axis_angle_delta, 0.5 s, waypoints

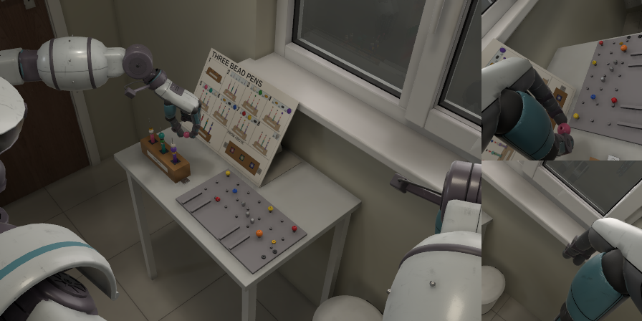R 594 -582 1175, -1 0 -100, 100 0 -1, 119, tips 21 -14 152, 30 130 154, 6 130 155. L 760 212 908, 2 -4 -100, -52 86 -4, 5, tips 22 -40 153, 24 -75 155, 9 -55 79. Base. Camera -16 -640 1823, 57 47 -67, 64 -77 0

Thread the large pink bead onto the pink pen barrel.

right position: 0.0 0.0 0.0; rotation: -0.71 0.70 -0.06 0.1
left position: 1.0 18.0 0.5; rotation: 0.14 0.07 0.99 2.3; gripper: 0.0; thumb: 0.1 -0.7 -0.2; index: 0.2 0.8 -0.3; middle: 0.0 0.1 0.1
base: 0.0 0.0 0.0
